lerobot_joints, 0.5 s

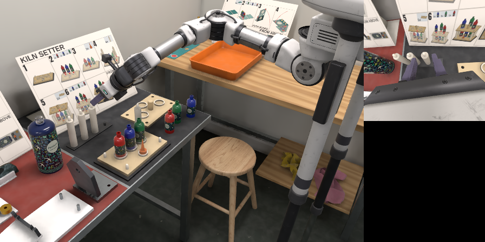R joints -2 99 -99 93 -128 72 85, 760 460 956, 67 25 -70, 35 -94 0, 38. Torso joints 632. Camera -136 999 1564, 56 -60 -57, -72 -69 3
{"j1.pos": -1.9, "j2.pos": 98.6, "j3.pos": -98.5, "j4.pos": 92.7, "j5.pos": -128.0, "j6.pos": 71.7, "j7.pos": 84.6, "grip.pos": 35, "t1.pos": 632.3}

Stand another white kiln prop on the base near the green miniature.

{"j1.pos": -2.1, "j2.pos": 97.5, "j3.pos": -99.4, "j4.pos": 91.7, "j5.pos": -129.0, "j6.pos": 70.4, "j7.pos": 84.2, "grip.pos": 35, "t1.pos": 632.2}
